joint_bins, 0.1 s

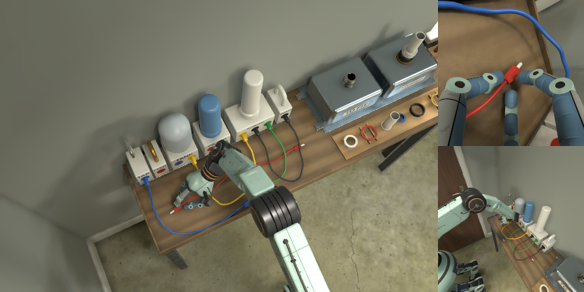R joints 0 52 77 -127 -67 105, 532 184 26, -15 74 -66, 78 50 38, 23, tips 0 -19 147, 17 10 147, -16 10 146. Torso joints 235. Base. Camera 173 210 1414, 33 -16 -93, -44 -90 -1

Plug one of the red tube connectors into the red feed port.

128 129 128 129 129 127 31 128 132 128 125 126 128 131 126 128 128 128 128 128
